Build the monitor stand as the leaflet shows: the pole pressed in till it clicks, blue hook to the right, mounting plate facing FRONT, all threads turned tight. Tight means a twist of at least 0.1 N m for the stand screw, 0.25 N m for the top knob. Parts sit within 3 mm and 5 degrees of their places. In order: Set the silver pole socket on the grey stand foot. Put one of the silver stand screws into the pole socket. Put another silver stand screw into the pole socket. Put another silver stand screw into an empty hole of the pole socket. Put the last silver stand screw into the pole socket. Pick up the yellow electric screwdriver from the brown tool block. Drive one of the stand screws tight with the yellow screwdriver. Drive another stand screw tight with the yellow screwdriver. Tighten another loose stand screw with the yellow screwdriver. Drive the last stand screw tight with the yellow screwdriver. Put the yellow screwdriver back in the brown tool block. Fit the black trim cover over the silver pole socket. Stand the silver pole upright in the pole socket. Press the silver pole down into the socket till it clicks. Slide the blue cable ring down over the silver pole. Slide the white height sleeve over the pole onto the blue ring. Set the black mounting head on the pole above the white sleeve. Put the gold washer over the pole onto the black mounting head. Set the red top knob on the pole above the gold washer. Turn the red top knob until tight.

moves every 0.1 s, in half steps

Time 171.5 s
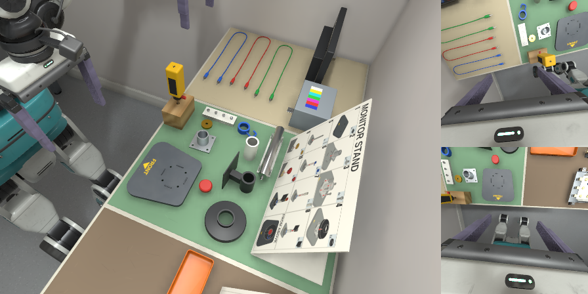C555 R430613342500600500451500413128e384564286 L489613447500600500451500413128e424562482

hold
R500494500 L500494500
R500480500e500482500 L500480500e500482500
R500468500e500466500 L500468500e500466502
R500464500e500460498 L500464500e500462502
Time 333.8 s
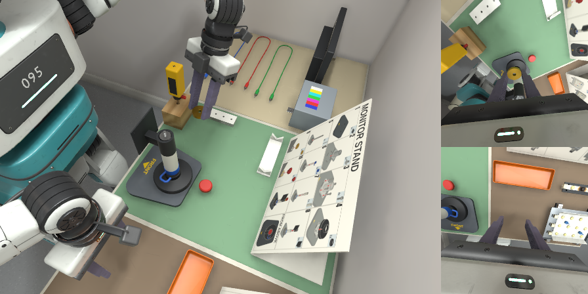C555 R452650286500600500459500409062e397571235 L491637373479596480569500427039e476574456

L440434444500506500500
L435452449500506502500
L437472451500504502500e503470466
L453492462498504502500e502478476
L474506476e505492485
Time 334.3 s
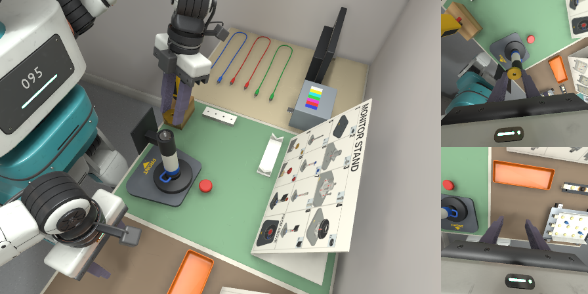C555 R451650286500600500459500409062e397571235 L475626359478596481565500424039e477565447

L489508490e505504493
L498504498500500500500e502504498
hold
hold
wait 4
L502498500
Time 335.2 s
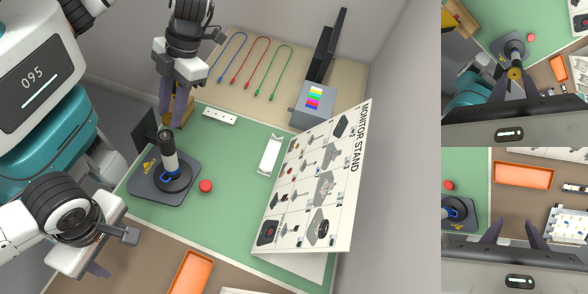C555 R452650286500600500459500409062e397571235 L474627359478596481565500424039e478566446

hold
hold
hold
L494504489
L487508480
L486510473
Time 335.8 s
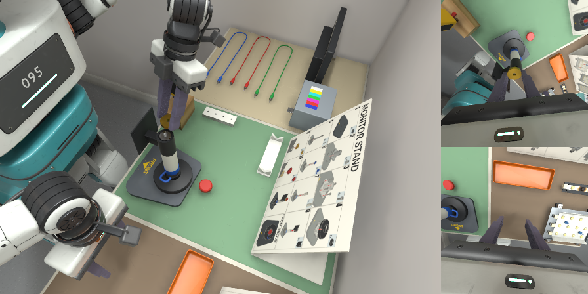C555 R452650286500600500459500409062e397571235 L473628356478596481565500424039e479566444

L486512473
L491514482
L497518495
L500518502
L500518502
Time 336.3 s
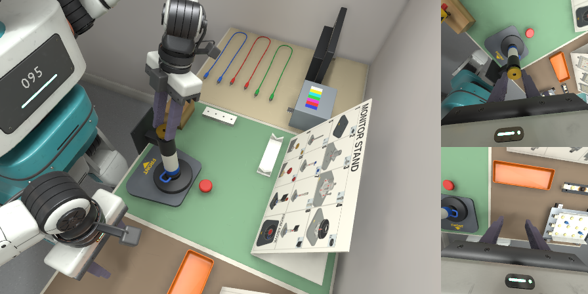C555 R452650286500600500459500409062e397571235 L471632353478596481565500424039e480567441

L500518500
L500514500
L500508500
hold
hold
L500500500500500500515
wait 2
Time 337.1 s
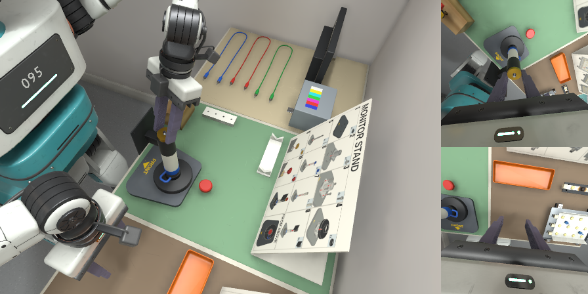C555 R452650286500600500459500409062e397571235 L471635353478596481565500424039e481568441

hold
hold
hold
hold
hold
L504490503
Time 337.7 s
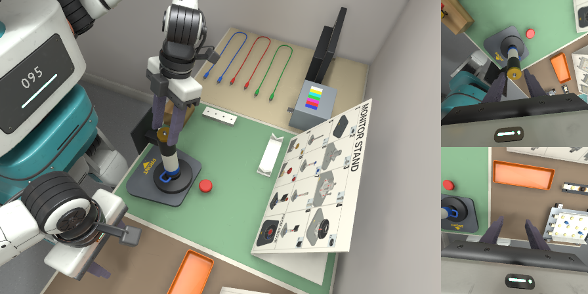C555 R452650286500600500459500409062e397571235 L471635353478596481565500424054e481568441

L507476505500502500500
L511462508500508500500e492482499
L515456508502516498500
L524468504505526497500
L531488499503534494497
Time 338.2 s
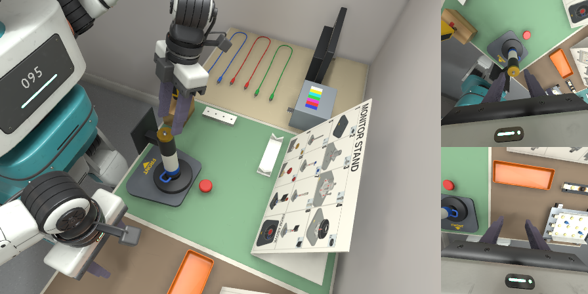C555 R451650286500600500459500409062e397571235 L475626354477596485555500417054e480565439

L534510491503536494500
L532524489503536494500
L530532487503536492500
L528536488501534492500
L526538488501534494500
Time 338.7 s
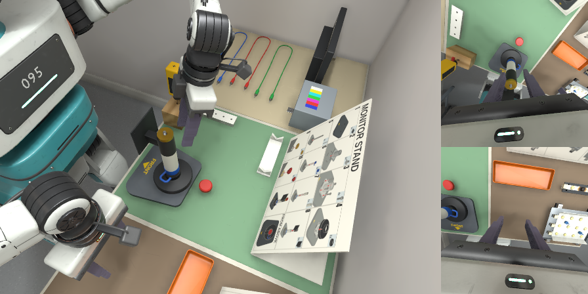C555 R452650286500600500459500409062e397571235 L484633351479598496521500402051e484568429

L524540488501536494500
L522540489499536492500
L520540489499534492500e506512477
L520542491499534494500e506512477
L520544491499534494500
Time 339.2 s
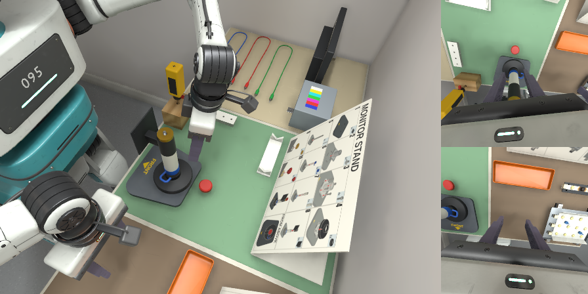C555 R452650286500600500459500409062e397571235 L490645348484599502487500401051e486573421

L518544491499536492500
L515544492499536492500
L513544494497534493500
L513544494497534493500
L511546494497536493500
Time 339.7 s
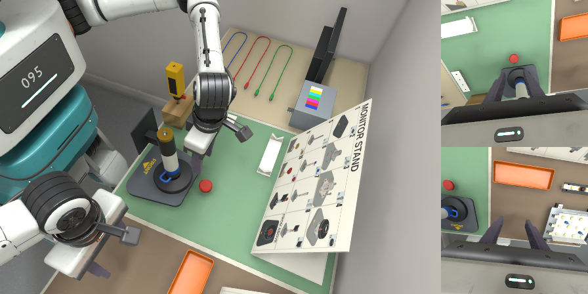C555 R452650286500600500459500409062e397571235 L494657346492600505454500411051e488580417

L509546493497536495500
L509546495497534495500
L507546497497534495500e502516498
L505546497495536495500
L505546497495536495500
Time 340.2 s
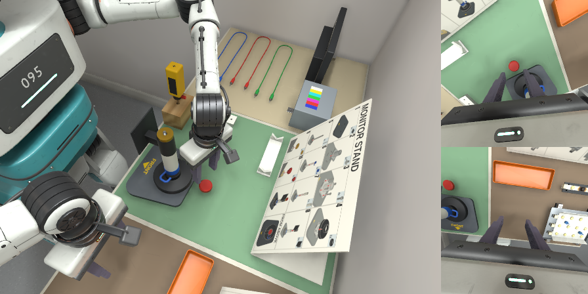C555 R452650286500600500459500409062e397571235 L496670345497600503427500432051e489586416

L504546499495534495500
L502544498495532495500
L502538498496522497500
L500530500498512498500
L500516500
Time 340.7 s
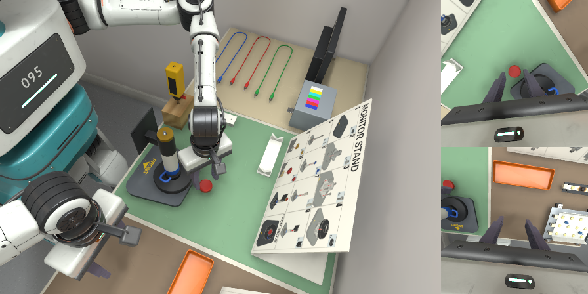C555 R452650286500600500459500409062e397571235 L496680345500600500414500448051e489592417

hold
hold
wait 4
L500508500
L500518500
L500528500
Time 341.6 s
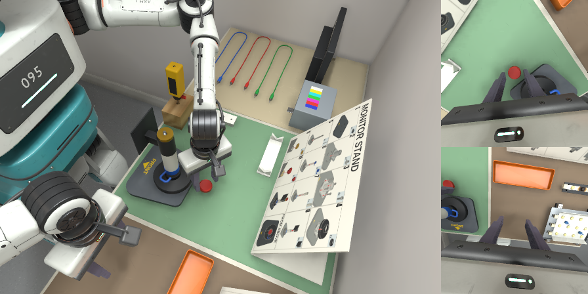C555 R452650286500600500459500409062e397571235 L496683345500600500414500448051e489593417

L500534500e501514494
L500530500e501510494
L500518500e501506496
L500508500
hold
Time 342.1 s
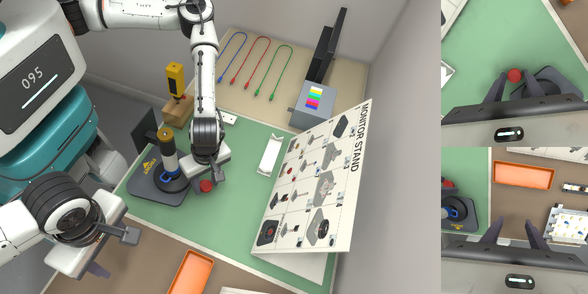C555 R452650286500600500459500409062e397572235 L496688345500600500414500448051e489596415

L500500500500500500460
L500500500500500500460
L500500500500500500460
L500500500500500500460
L500500500500500500490
L500500500500500500490
L500500500500500500490
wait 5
L500488500
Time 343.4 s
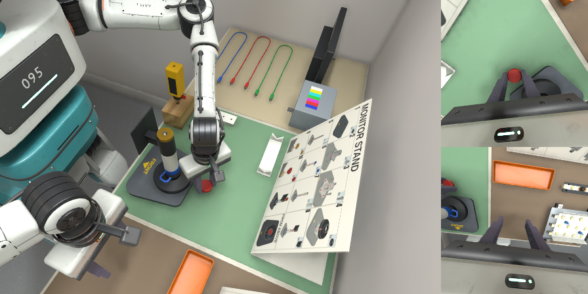C555 R452650286500600500459500409062e397572235 L496688345500600500414500448038e489596415

L500474500500498500500
L500458500500490500500
L500446500500484502500
L498442500500482502500
L498444502500482500500e497464504
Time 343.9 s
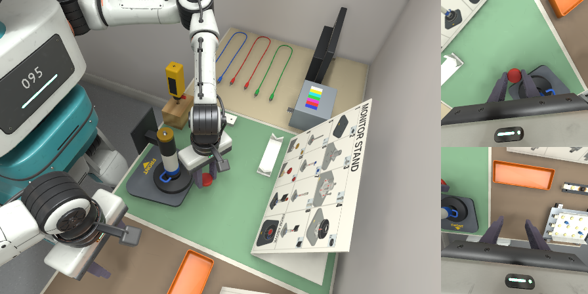C555 R452650286500600500459500409062e397571235 L496678345500600500419500441038e489590418

L498442502500482500500
L496440501502480500500
L491428503502476500500
L488414502500472500500
L485408504500470500500
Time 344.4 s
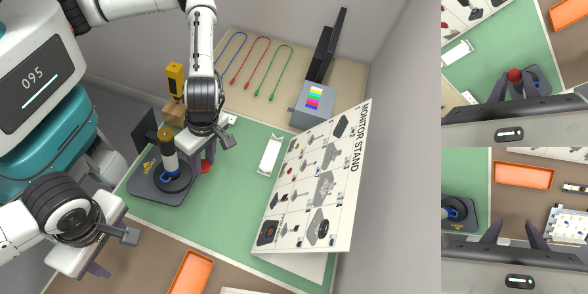C555 R452650286500600500459500409062e397571235 L494658345501600500435500424038e488580420

L483412507500472502500e488452510
L479416507500472502500e486452510
L472418508500472500500e484454510
L464416512502470500500e482454509
L455414513502468502500e480452511
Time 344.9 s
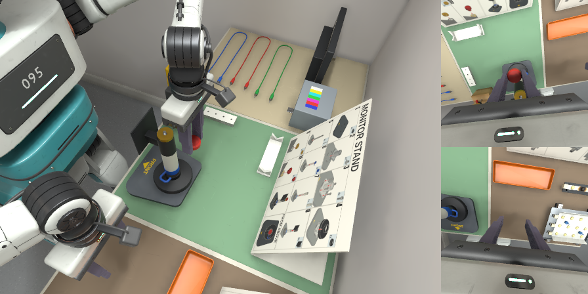C555 R452650286500600500459500409062e397572235 L487634348501600500458500409038e484567423

L453426515500472502500
L453444515500476500500
L459476514500478500500
L468506509500482502500
L483522505502488502500
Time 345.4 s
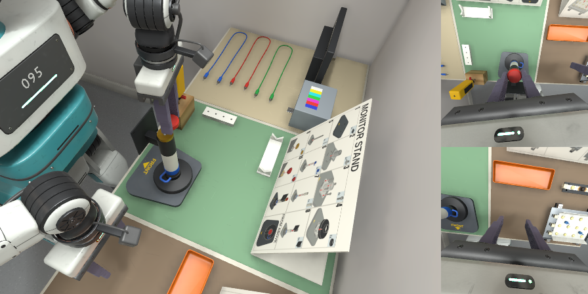C555 R451650286500600500459500409062e397571235 L476622351501600500479500402038e480559427

L494526501502494500500
L498518500500498500500
hold
hold
hold
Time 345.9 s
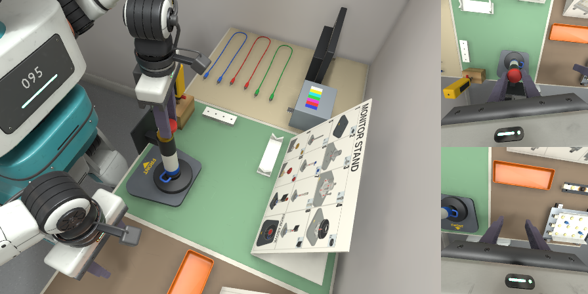C555 R452650286500600500459500409062e397571235 L475626352500600500483500401038e481561426

hold
L491502505
L482508509
L484512510
L489516506
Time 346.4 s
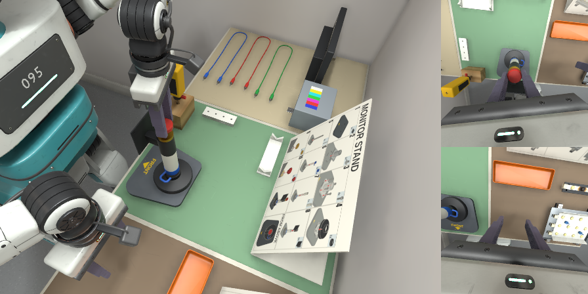C555 R451650286500600500459500409062e397571235 L472628353500600500483500401038e481561428

L496516501
L500510500
L500506500
hold
hold
L500504500500546500500e502504498
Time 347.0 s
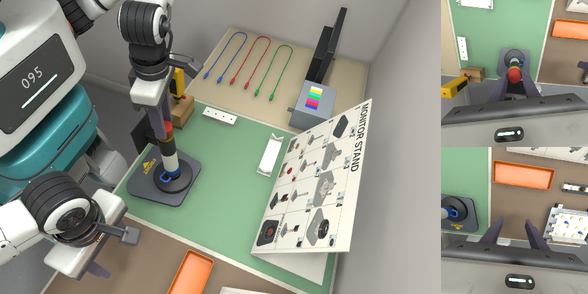C555 R451650286500600500459500409062e397571235 L472630353500600500483500401038e481562428

L500504500500590500500
L500504500500606500500
L500504500500608500500
L500504500500610500500e510524500
L500504500500610500500
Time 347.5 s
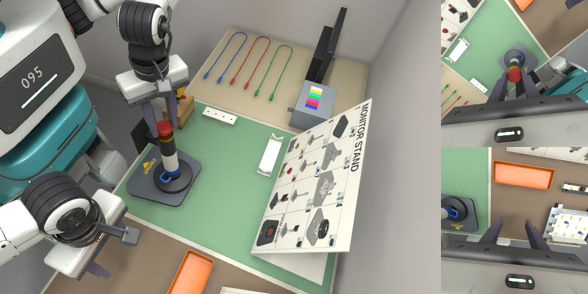C555 R451650286500600500459500409062e397571235 L471630353500600500411500455038e484567427

L500504500500610500500
L500504500500610500500e509524497
L500504500500610500500
L500504500500610500500e507520497
L500504500500610500500
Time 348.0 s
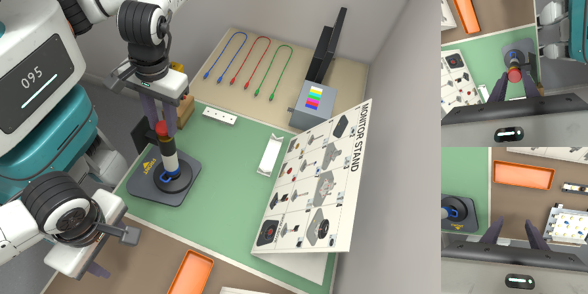C555 R451650286500600500459500409062e397571235 L471630353500600500410500544038e486573426

L500504500500610500500
L500504500500610500500e505518495
L500504500500608500500
L500504502500608500500
L500504502500610500500e502512498
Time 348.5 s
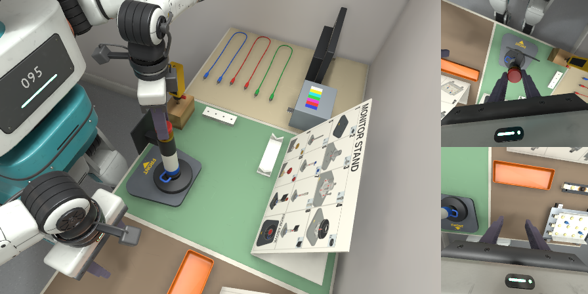C555 R451650286500600500459500409062e397571235 L471630353500600500501500600038e487579425

L500504500500610500500e498494500
L502504500500610500500
L502504500500610500500e502510498
L502504500500610500500e498492502
L502504500500610498500
